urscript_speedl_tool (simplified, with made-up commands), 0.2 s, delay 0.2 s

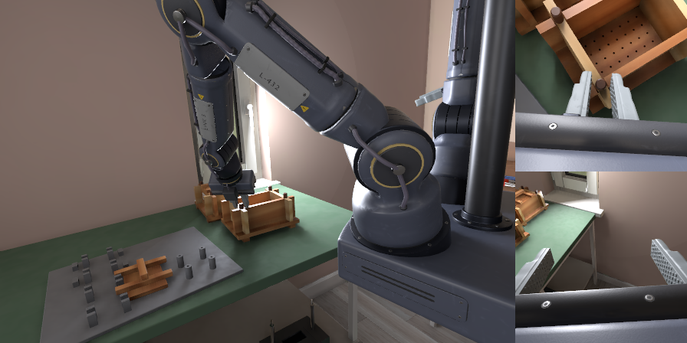R 545 32 956, -75 36 56, 57 -8 82, 110. L -69 268 746, 11 80 59, 98 0 -18, 21. Base. Camera 376, -2 24 97, 100 8 0

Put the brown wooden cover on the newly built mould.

right: speedl(in_tool([0.000, 0.000, 0.000, 0.00, 0.00, 0.00]), a=5)
right: rq_move(0)
left: speedl(in_tool([-0.002, 0.000, -0.005, 0.00, 0.00, 0.00]), a=5)
left: rq_move(169)
set_base([0.000, 0.000, 0.00])
